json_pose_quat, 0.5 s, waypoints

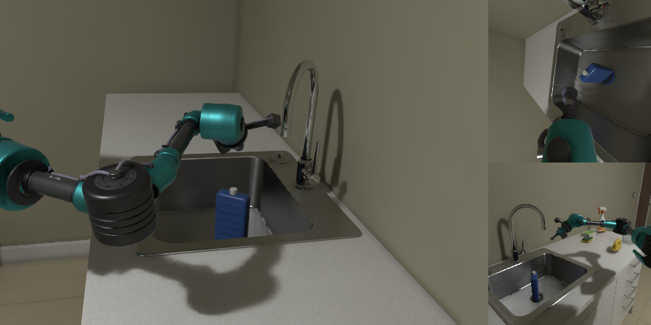R 505 -426 1082, 78 28 -55, -21 -72 -66, 40. Camera -330 -916 1444, 80 45 -38, 51 -86 6
{"arm": {"position": [0.505, -0.426, 1.082], "rotation": [0.278, -0.846, 0.246, -0.382], "gripper": 0.040}}

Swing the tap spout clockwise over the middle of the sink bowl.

{"arm": {"position": [0.469, -0.538, 1.128], "rotation": [0.015, -0.852, 0.358, -0.383]}}
